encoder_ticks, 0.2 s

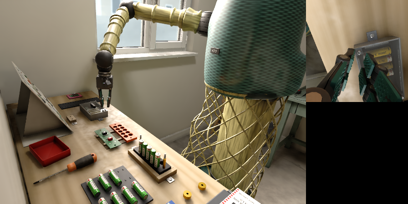R joints 103 46 51 110 -93 -59 168, 681 -235 76, 1 -1 -100, 96 -28 1, 20. Torso joints 748. Base. Camera 872 729 484, -41 -83 -38, -91 42 6
3217,2568,2625,3297,995,1377,3964,20,748,0,0,2048

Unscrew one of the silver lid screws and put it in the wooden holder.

3213,2565,2623,3294,992,1381,3967,20,748,0,0,2048
